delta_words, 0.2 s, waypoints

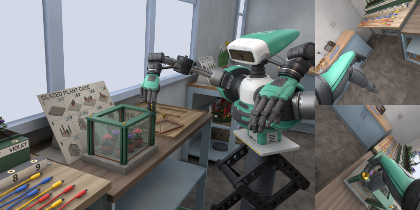R -5 335 1206, -1 100 1, -18 1 -98, 32, tips 15 24 124, 24 70 126, 6 71 125, -10 41 65, -21 39 59. L 315 248 765, 0 100 -1, 81 0 58, 96, tips 15 12 123, 21 -106 124, 4 -106 125, -13 -107 122, -28 -104 102. Base. Camera 550, 1 26 96, 100 -5 0

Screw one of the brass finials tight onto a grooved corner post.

R down 1 near 1 ccw 31 tipright 1 close 1t500500500i500501500r500500500l501500500 L near 1 B500500500
